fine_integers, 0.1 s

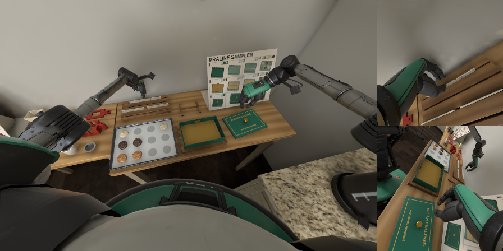R 533 -209 150, 0 -1 -100, -18 98 -1, 4, tips 15 34 125, 16 61 126, 6 44 74, -10 40 66, -21 39 59. L 631 372 72, -2 0 -100, -94 -35 1, 15, tips 15 -32 124, 24 -62 126, 7 -62 125, -10 -40 66, -21 -39 60. Base. Head 8 56. Camera 73 10 610, 55 8 -83, 14 -99 0
53264,-20870,15031,2814,-31249,110,386,1486,3356,12469,1606,6116,12571,646,4368,7446,-970,4031,6571,-2116,3926,5918,63082,37178,7167,25786,-17809,-227,1537,1493,-3164,12436,2368,-6185,12564,651,-6219,12503,-962,-4000,6629,-2124,-3919,5986,0,0,0,1386,9711

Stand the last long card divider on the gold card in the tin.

53272,-20869,15023,2816,-31247,108,414,1494,3358,12473,1598,6134,12572,568,4345,7390,-975,4047,6569,-2093,3916,5918,63089,37027,5626,25832,-17841,-129,1534,1495,-3103,12407,2370,-6180,12565,678,-6252,12504,-963,-3999,6634,-2104,-3921,5996,3,13,2,1384,9709
